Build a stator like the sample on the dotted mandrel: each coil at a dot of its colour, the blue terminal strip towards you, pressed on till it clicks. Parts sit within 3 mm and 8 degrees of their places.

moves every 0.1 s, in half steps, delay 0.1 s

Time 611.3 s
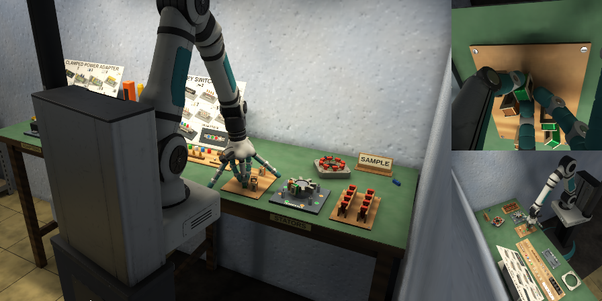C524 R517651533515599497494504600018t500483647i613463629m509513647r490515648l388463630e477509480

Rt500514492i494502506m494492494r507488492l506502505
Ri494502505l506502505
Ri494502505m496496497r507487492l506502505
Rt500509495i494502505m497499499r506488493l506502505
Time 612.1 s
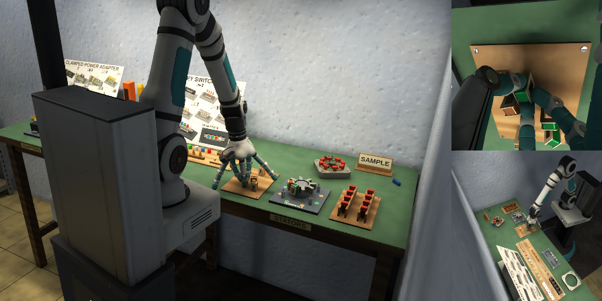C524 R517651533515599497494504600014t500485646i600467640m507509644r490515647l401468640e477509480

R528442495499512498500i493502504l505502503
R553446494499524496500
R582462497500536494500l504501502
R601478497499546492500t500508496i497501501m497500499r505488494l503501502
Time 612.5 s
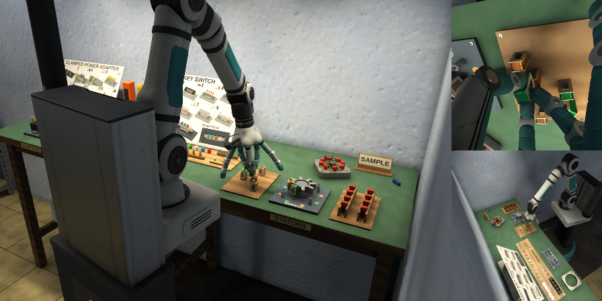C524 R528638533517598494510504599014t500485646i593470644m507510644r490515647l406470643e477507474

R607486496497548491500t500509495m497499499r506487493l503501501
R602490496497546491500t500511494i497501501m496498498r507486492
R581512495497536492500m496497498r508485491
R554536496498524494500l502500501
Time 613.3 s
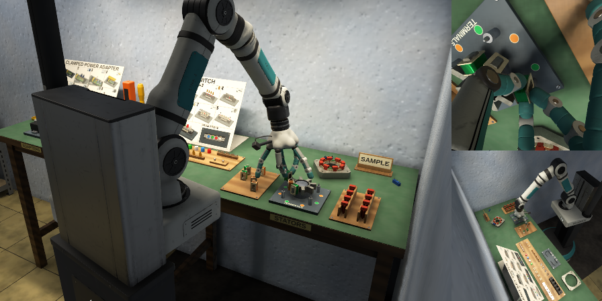C524 R552644532517598485547505588013t500485645i591467643m506509643r489515647l410471645e491515485

Rt500512493m497496497r509489493
hold
R495518493
R495520493495502485500
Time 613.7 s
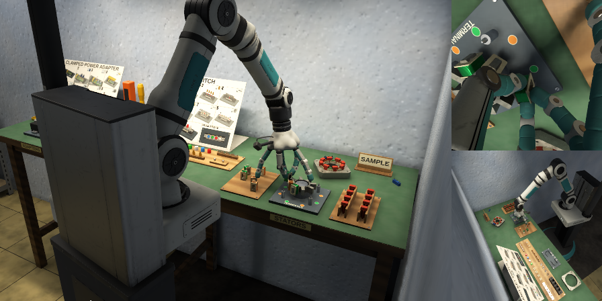C524 R552645532514598486547506588013t500486645i591468643m507508643r490516647l411471645e493515485

R495526491493502479500
R494530489492502477500
R493536487491502475500
R495536487i498506502
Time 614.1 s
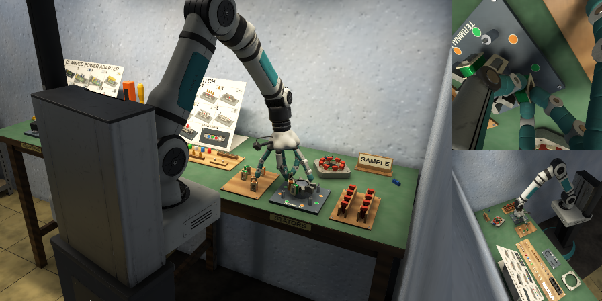C524 R553645532516598486550504586013t500486645i594464641m507508643r490516647l411471645e492515485

R488536489i497507503
R486536490492494484500i497507503
R485534488493494486500
R487532486493492487500i496507503
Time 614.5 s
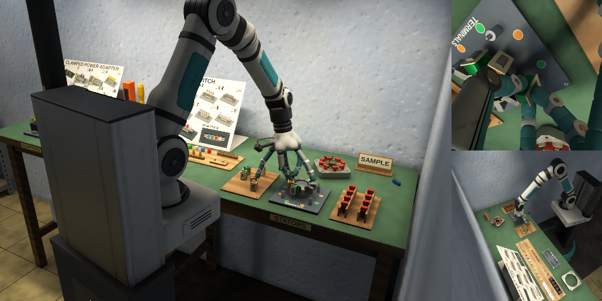C524 R555645531518597486551503586012t500488644i600462637m508507643r491518648l411471645e493515484

R490530484493492487500
R490530484493494486500i497505503
Ri498503502
Rt500508496i498502502
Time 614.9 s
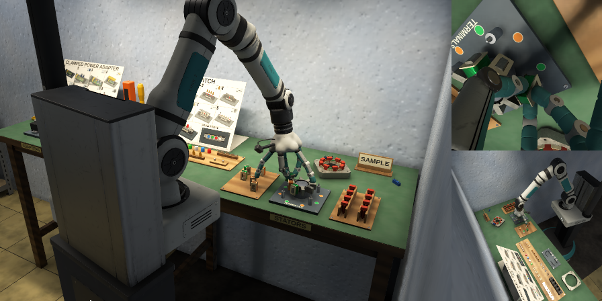C524 R554646530517598488550502587012t500489643i605465634m508508643r491519648l411471645e493515484

hold
Ri495503504
Ri494502504
hold
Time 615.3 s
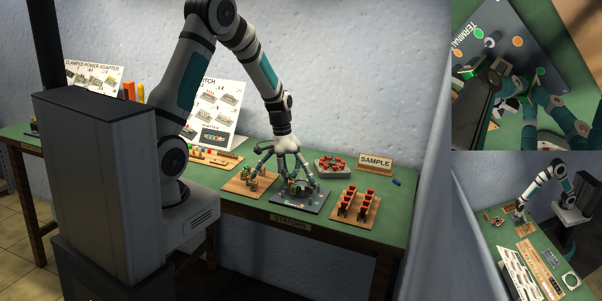C524 R554647530517598487549503587013t500489644i611464630m508508643r491519648l411471645e493515484

hold
R497512492495502487500
R494508496496502489500
R494498500496502489500
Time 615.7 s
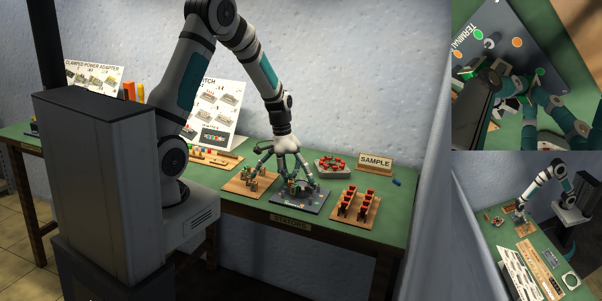C524 R553647530517598487550503587013t500489644i609463630m508508643r491519648l411471645e493515484

R492488503
R492480503499500490500
R494476502
R497482499t500507496i498501502m497499499r506487493
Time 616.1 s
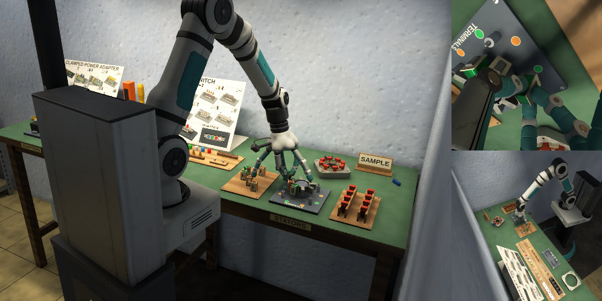C524 R552644531520597487550502586012t500488644i604466635m508507643r491519648l411471645e491514483

R499492498499500496500t500505497m498501500r505488494l501500500
Ri498501502
Ri498501502m498500499
R499496496i497502502r505489494
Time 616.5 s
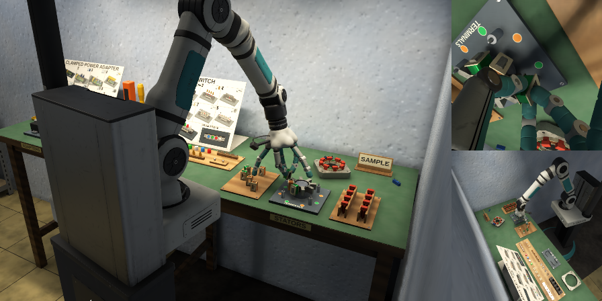C524 R552642531522597486550501586013t500488644i602466636m508508643r491518648l412471645e489513483

R493482498500498500500i497502503
R483468500500496500500
R456472501499490496500i497501502l499500500
R427486502498482494500i495501503
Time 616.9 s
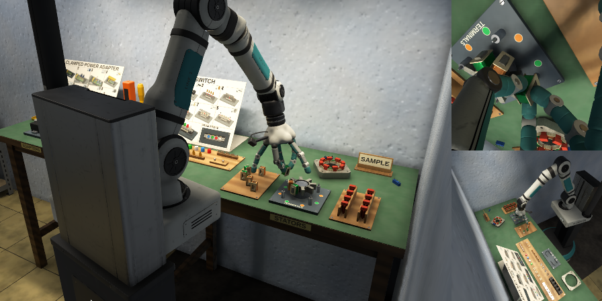C524 R549638531522596486548501588013t500488644i599468639m508508643r490518648l412471645e487512481

R402500505497476492500i495501503
R391508504497474491500
R387512506499474490500i496501502
R387512504499474492500t500507496i496502503m498499499r506489494
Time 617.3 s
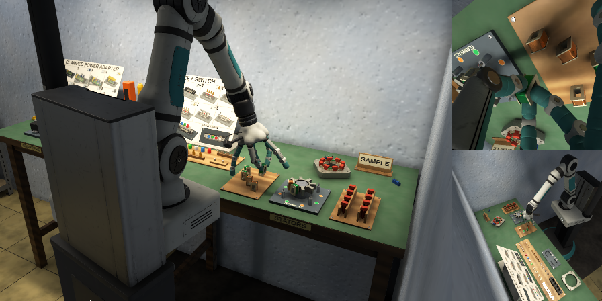C524 R528638533531594489532501595013t500488644i594469642m508508643r491518648l411471645e476508476

R387512504499474492500t500508495i496502502
R389512503499474492500t500509494i496501502m497498498r508487493
R391512504501474491500t500510494m496497497
R398512504501476491500
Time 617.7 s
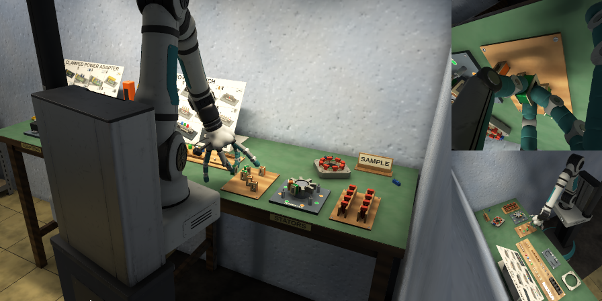C524 R501641534541591497510499599013t500488644i589471645m508508643r491519648l411471645e465505472

R425520503501482496500t500509495
R458530500499490498500
R483542500500496500500
R496548499t500505497m499500500r505489495l501500500
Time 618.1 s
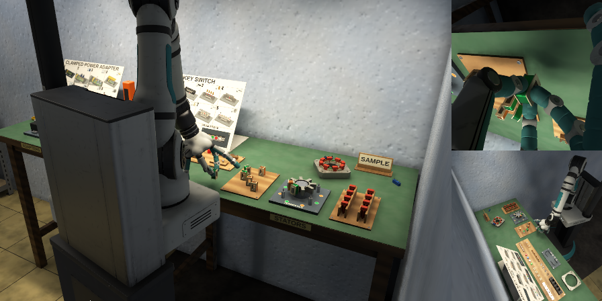C524 R490646535545589500501499600013t500488644i589471645m508507643r491519648l411471645e462506475

R501538497
R501524497
R501510497
R499502498l499500500
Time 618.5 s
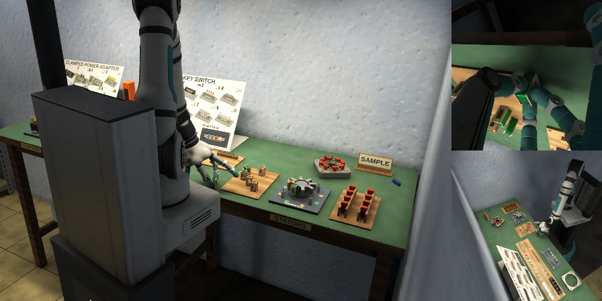C524 R490654535544590501501499600013t500488644i589471645m508508643r491519648l412471645e462509483

hold
hold
Rt500504497r504492496
R501500497t500502499m499500500r501497499
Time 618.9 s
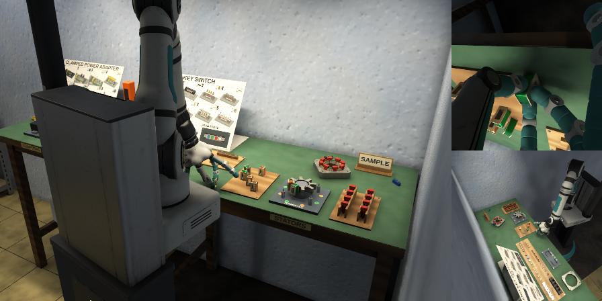C524 R490654535544590501501499600013t500488644i589471645m508508643r491519648l411471645e462509484

Rt500499500m500501500r500501500
Rm501501500
Rt500499500r500501500
Rt500499500m501502500r499500500
Rt500496500i502500499m502503500r498502499l499499499
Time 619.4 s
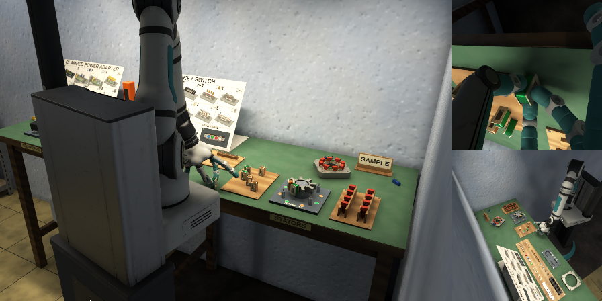C524 R490654535544590501501499600016t500486644i589471645m509508643r490521648l411471645e462509484

Rt500491501i509497496m504507502r495503499l491497495
Ri513496493m505509503r496501499l487496492
Rt500493502i516495490m504508503l487496492
Ri513496491m502506502r499498500l487496491
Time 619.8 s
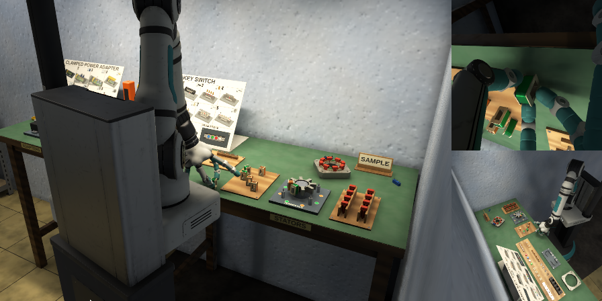C524 R490654535544590501501499600029t500478645i598468640m513515645r486522647l402468640e462509484

Rt500498501i511496491l489497492
R499496498i507498494l491497493
R501478497i504499496m501501500r500499499l494498495
R501462497t500501500i503499497m499499500r501497499
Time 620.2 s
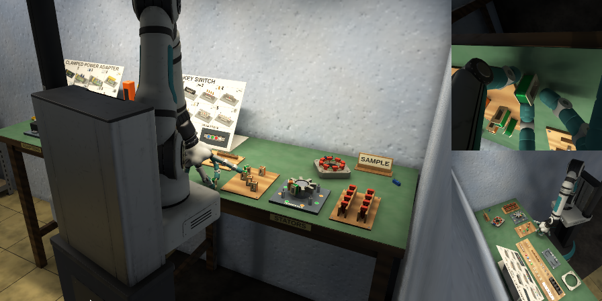C524 R490653535544590501501499600033t500476646i611464631m514519646r486520647l389464631e462509484

R501458497t500502499i501500499m499498499
R501464497501500502500t500506497i498501502m496495497r504494497l502501501
R503476501499500509500t500500501i501500500m500501500r500501500l500500499
R503488501496502518500t500503499i499500501m498498499r502497499l501500500
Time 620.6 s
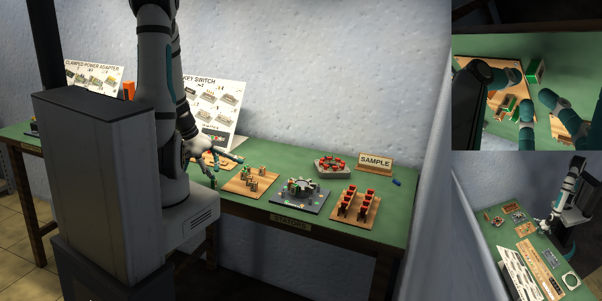C524 R490645535542591501501499600024t500479645i611464630m512517645r488516645l389464631e462506474

R505496502494504530500t500507497i495501504m497495498r503495498l504501503
R505500502494504536500t500500501i501500499m501501501r499501501l498499499
R503500503496502531500t500500501i501500499m501501500r500501500l499500499
R503500503498500524500t500495503i504499497m502503502r498504502l497499498
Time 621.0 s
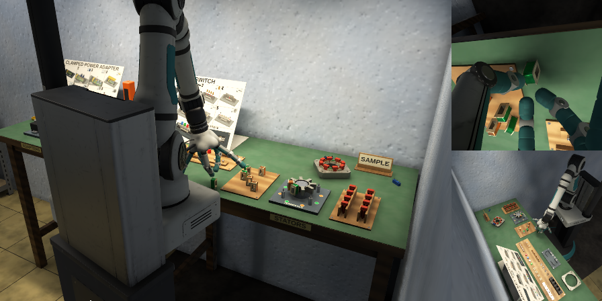C524 R490645536522597496503503600021t500482645i610464631m511515645r489515645l389464630e465506473

R503500501498500513500
Rl498499498
Rl499500499
hold
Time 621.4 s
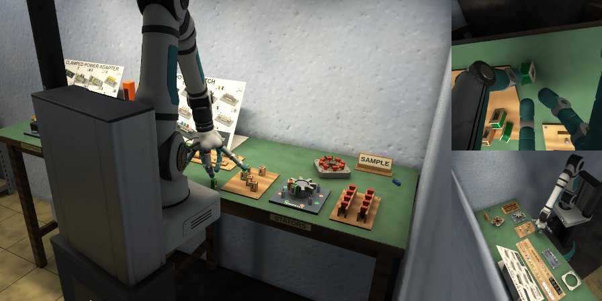C524 R490645536514599495503505600027t500478647i613463629m513518646r488518646l388464630e467506474

hold
hold
R501516496500502500500
R501532496
R501536497499502498500
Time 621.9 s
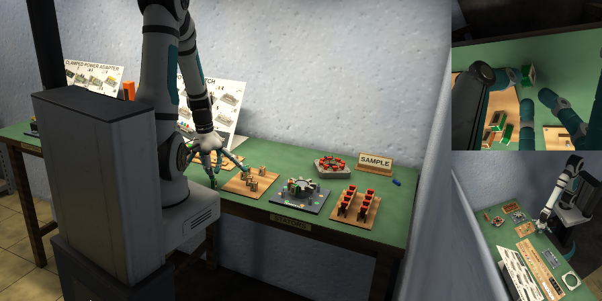C524 R490649536514599495504505600027t500478647i613463629m513518646r488518646l388464630e468507477

R502528499
R499516498
hold
hold
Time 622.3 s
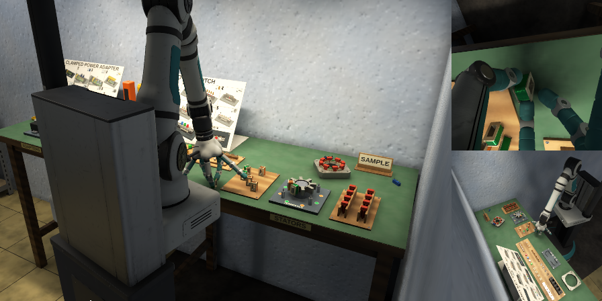C524 R490653536515599494504505600027t500478647i613463629m513518646r488518646l388464630e468508481

Rt500502500m499499500r500499500
Rt500505500m498497500r502496500
Rt500505500
Rt500505500m497497500r503496500
Rt500501500m497496500r501500500
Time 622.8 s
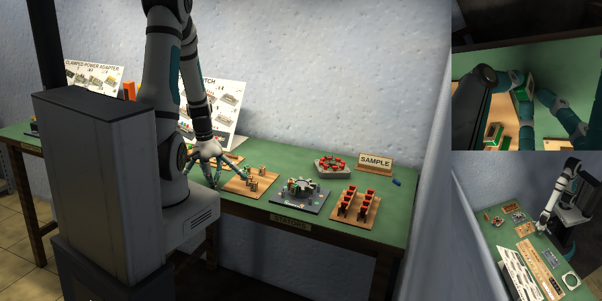C524 R490653536515599494504505600022t500482647i613463629m511516646r489516647l388464630e468508481

hold
Rt500504498m500499499r502497498
Rt500509495i498501502m498496497r505493496l503501503
Rt500514493i495502505m495493495r507489494l506502505
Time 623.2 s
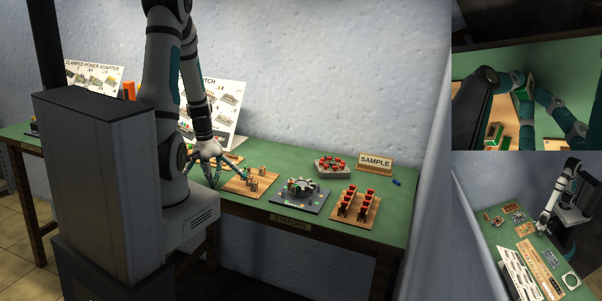C524 R490653536515599494504505600018t500483647i613463629m509512646r489516647l388464630e468508481

Rt500514493i493502506m494492495r508487493
Ri493502506r508486492l506502505
Rt500509495i494502505m497498498r507487493l506502505
Rt500507496i494502505m498500499r506488494l506502505
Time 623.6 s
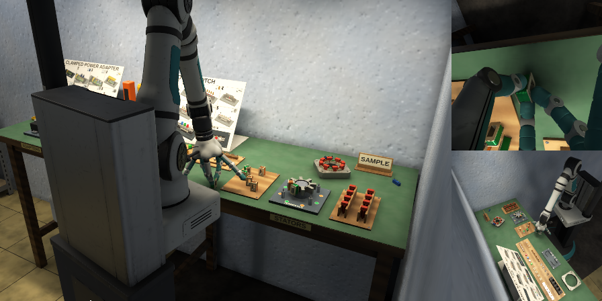C524 R490653536515599494504505600014t500486646i607465634m508509644r490516647l394466635e468508481

Ri494502505m497500499l506502504
Rl505501503
R502494499
R504476499501502502500m497500499l505502503
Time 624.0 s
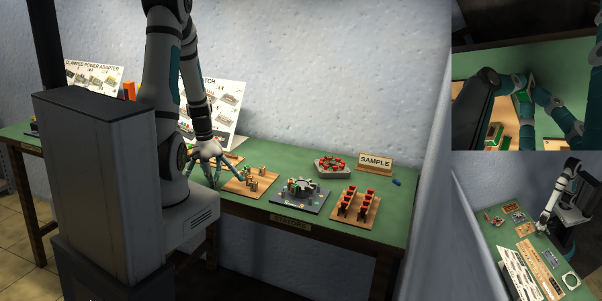C524 R490653536515599494504505600014t500486646i601468640m508510644r489516647l401468640e468508481

R508454497500506500500
R528446495500520500500r506488493l505502503
R553452494499536498500
R580468493499552498500
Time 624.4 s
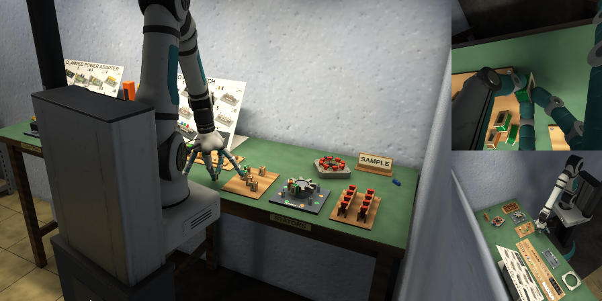C524 R493645536515599494511505599014t500486646i600468640m507510644r489516647l405469643e468506475

R597480493499564496500t500509495m496499498r507487492l502501501
R606486493497570497500t500510494m495498497r508486491
R605486491497572497500t500512493m495497497r509485491l502500501
R605488491496572495500l502500501
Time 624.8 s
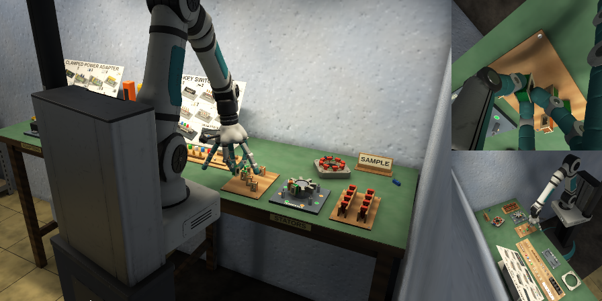C524 R512640535511598487553505585014t500486646i600468640m507510644r489515647l407470644e474507476

R605488491496570495500m495498498
R605486491497570497500
R605486491497570497500
R605486491497570497500
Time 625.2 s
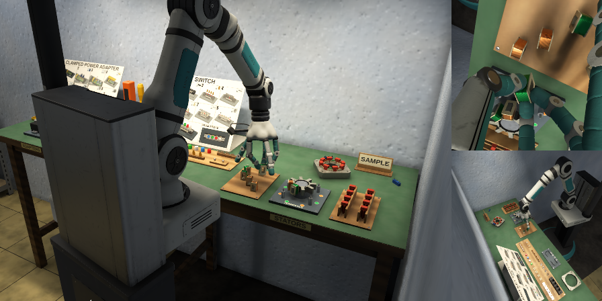C524 R537637533503598479592506539014t500486646i600468640m507510644r489515647l409470645e488513483

R605486491497570497500
R604486489497570499500t499511494r509484490
R602488490496570499500
R596496490496564499500
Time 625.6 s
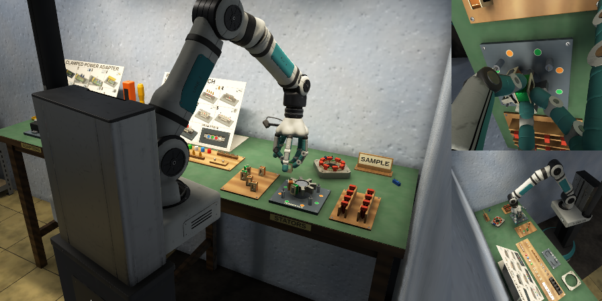C524 R557635532493597478600506494014t500486646i600468640m506510644r489515647l409470645e499519486

R584506492497554499500
R555530493500538500500
R528552496500520500500t499511494m496499498r511484489
R510556499
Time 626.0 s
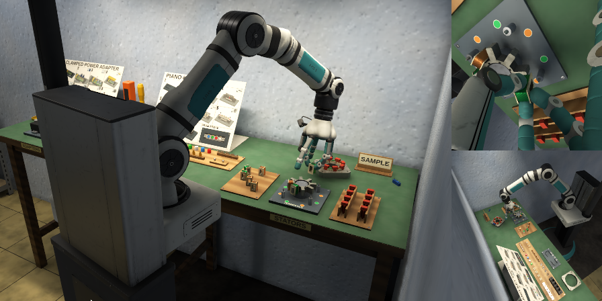C524 R574637530484597480589506454014t500486646i600468640m506510644r488515647l409470645e512529488

R502544499t499507496m499502500r510487491
R497524497501500497500t499507496
Rt499507496
Rt499507497
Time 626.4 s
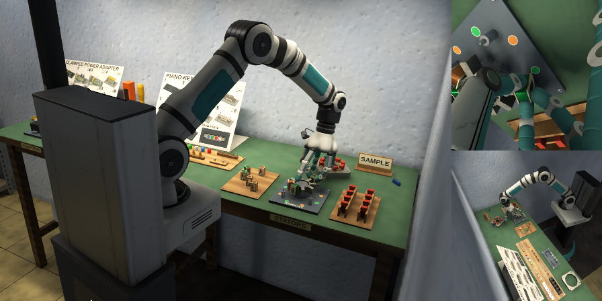C524 R575647530483597481587505452015t500485646i600468640m507511644r489515647l409470645e515533490

hold
R499500498500500500500
R495500498500504500500
R492500494502506499500t499508495r507487492
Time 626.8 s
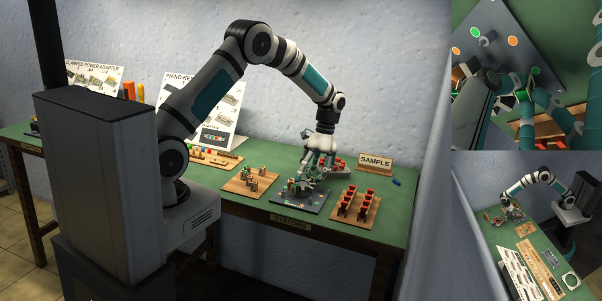C524 R575647530484597481587505452015t500484647i600468640m507511644r490515646l409470645e515533490

R492498494
R494496494
R494494494501500497500
R493496492503500497500
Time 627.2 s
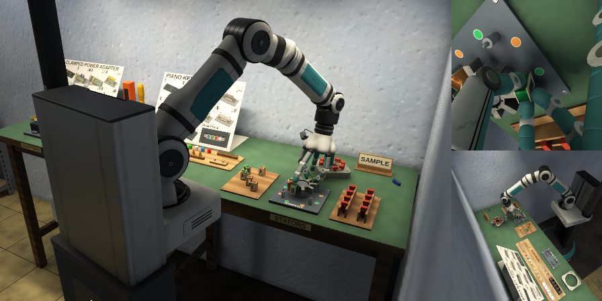C524 R574647529484597482586505449015t500484646i600468640m507511644r490515646l409470645e515531490

R490496491503500497500
R490498491
R494498494
hold
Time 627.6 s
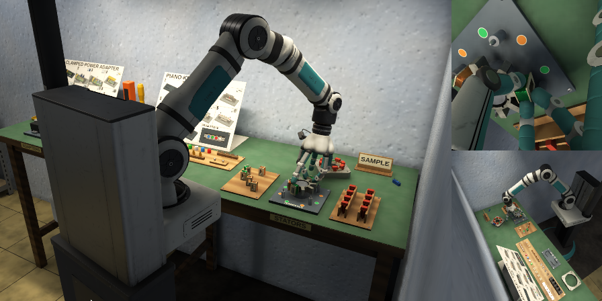C524 R572646528486598484586504449015t500484646i600468640m507511644r490515646l409470645e513529488

hold
Rt499506497m499500500r506490494
R499498498502500499500t500502499m499500500r502497498
Rt500499500m500501500r500501500
hold
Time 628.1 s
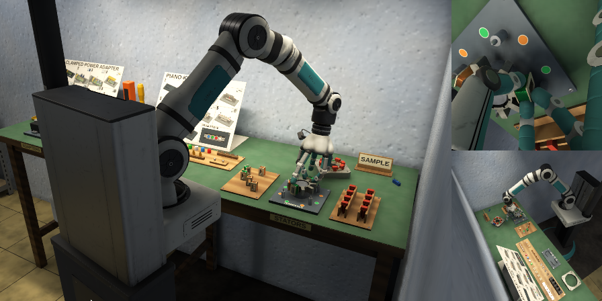C524 R572646528486598484586504449016t500484647i600468640m507511644r489516647l409470645e512528488

Rt500499500m501501500r499500500
Rt500499500m501502500r499500500
Rt500498499m502502500r499501499
Rt500498499m501502500
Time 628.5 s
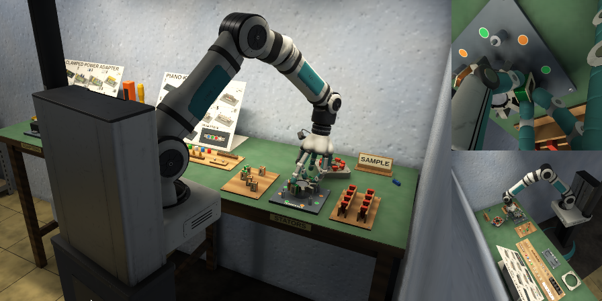C524 R572646528486598484586504449019t500482647i600468640m508513644r488516647l409470645e512528488

Rt500499500m501501500
Rt500498501i504499497m501501501l493498496
R500498500i507498494m502502502r500500501l487496492
R511496507i510497492m503502502l487496492
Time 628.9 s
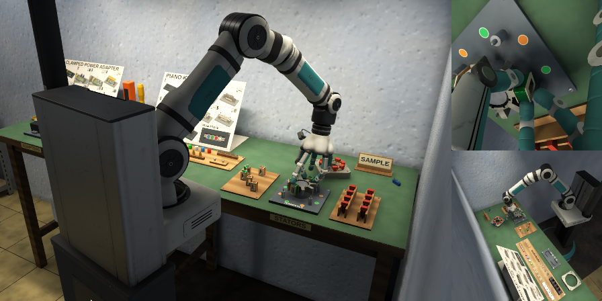C524 R572646528486598484586504449022t500480647i601468639m509514645r488517646l407470643e512528488

R524496513i508497493m502502501l487496491
R526496508i507497494m502502501l490497492
R523496500i504498496l492497493
R518498490i503499497
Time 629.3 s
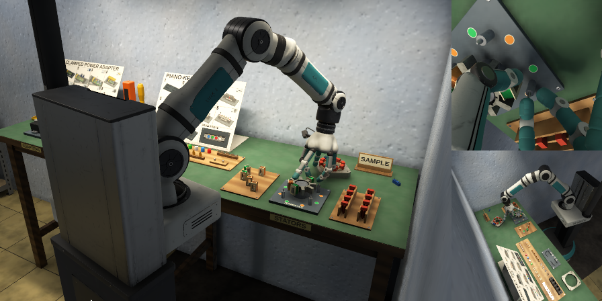C524 R577646530486598484586504449025t500479647i611464631m512517646r488517647l391465633e515531489

R514498485
R505498483l496499496
R496496482
R490494484
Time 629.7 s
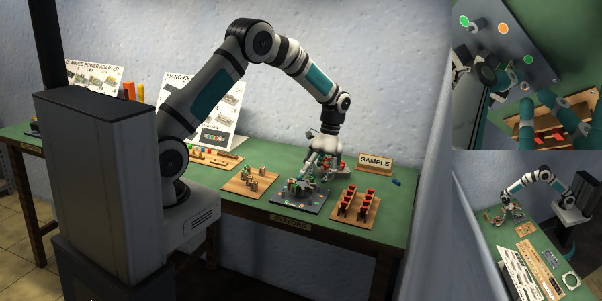C524 R579646527486598484586504449025t500479647i612464629m512517647r488517647l390464631e516532488

R490492489
hold
Rt500499500
hold
hold
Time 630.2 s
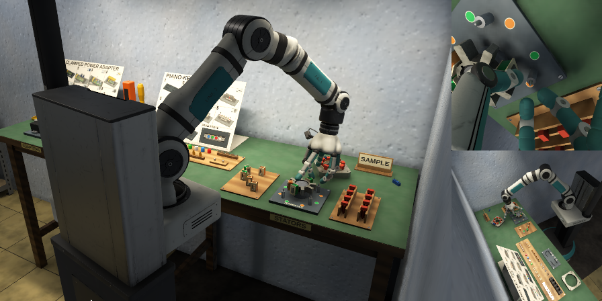C524 R578645525486598484586504449025t500480646i612463629m512517647r488517647l390464631e515530487

R503488501
R506476504t500497501m501501500r499501500
R497472503t500498500
R481474500503502497500t500499500
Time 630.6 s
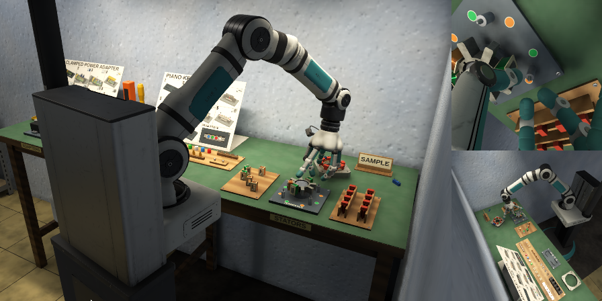C524 R578642526486598484586504449027t500478647i612463629m513517647r488517647l390464631e514529486

R451482498507506495500
R425488499513510493500
R406496499516512490500
R399498497516512490500
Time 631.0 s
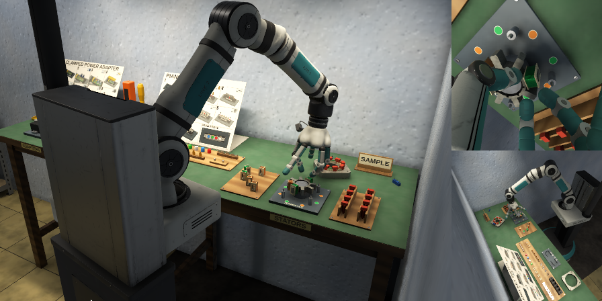C524 R567639526489599491583504445028t500478647i613463629m513518647r487518647l390464631e506522483

R397498498516512490500
R397498498516512490500
R396500498516512490500
R399500497516512490500
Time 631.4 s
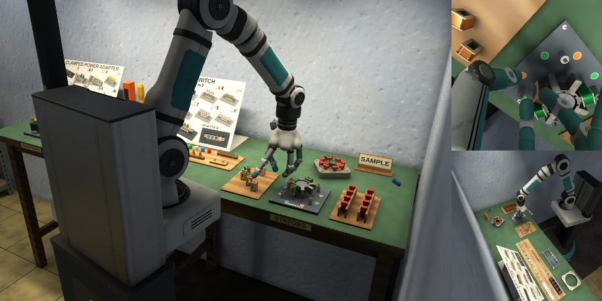C524 R545639527498600503579504438028t500478647i613463629m513518647r487518647l390464631e490511475

R408502498516512490500
R423508497512510492500
R450518496507506495500
R476524498504502499500
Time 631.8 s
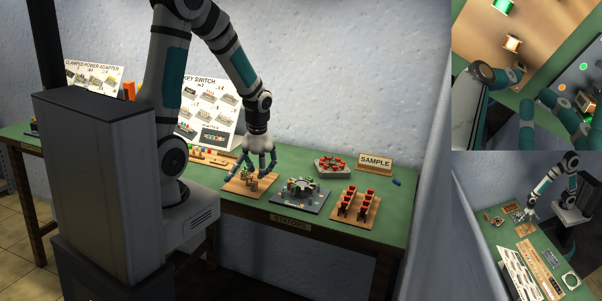C524 R526641527506599513574504433028t500478647i613463629m513518647r487518647l390464631e476505467

R493518498
hold
hold
hold
